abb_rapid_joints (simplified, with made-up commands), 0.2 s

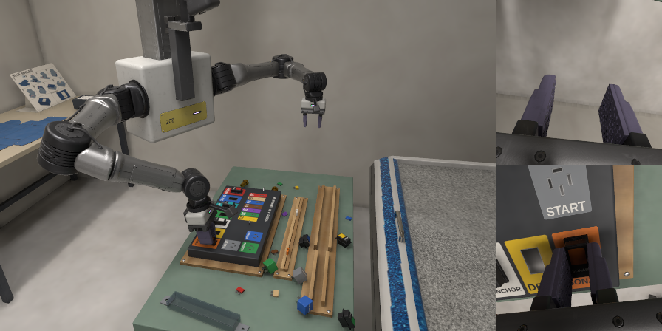R joints 95 49 -122 115 -105 56 40, 473 -233 51, 14 8 -99, 50 -86 0, 20. L joints 116 94 -117 126 -92 91 -27, 339 459 178, -1 0 -100, -86 -51 0, 48. Torso joints 364. Base. Camera 1178 -766 705, -63 64 -44, 72 70 -2
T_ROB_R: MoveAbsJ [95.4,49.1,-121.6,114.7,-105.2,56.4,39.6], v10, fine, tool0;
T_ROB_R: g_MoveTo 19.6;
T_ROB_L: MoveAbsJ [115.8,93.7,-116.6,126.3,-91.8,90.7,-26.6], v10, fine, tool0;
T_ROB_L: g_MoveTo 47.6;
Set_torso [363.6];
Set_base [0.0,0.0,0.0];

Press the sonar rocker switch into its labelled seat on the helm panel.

T_ROB_R: MoveAbsJ [96.7,48.5,-122.8,114.4,-103.8,56.3,39.2], v30, fine, tool0;
T_ROB_R: g_MoveTo 0.0;
T_ROB_L: MoveAbsJ [115.9,93.6,-116.4,126.2,-91.6,91.0,-26.6], v10, fine, tool0;
Set_torso [362.6];
Set_base [0.1,0.1,0.0];
